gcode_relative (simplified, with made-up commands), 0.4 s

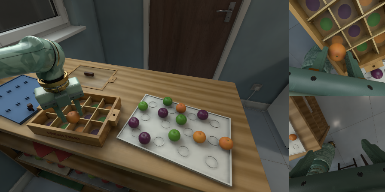R 542 -384 303, 0 0 -100, 0 -100 0, 110. L 369 389 102, -1 0 -100, 86 -51 -1, 41. Base. Head 26 41. Camera 198 37 456, 68 33 -66, 44 -90 0

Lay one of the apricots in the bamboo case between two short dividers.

T2 G91 G1 X0.6 Y-0.1 Z-8.2 A0.0 B0.0 C0.0 S39.8
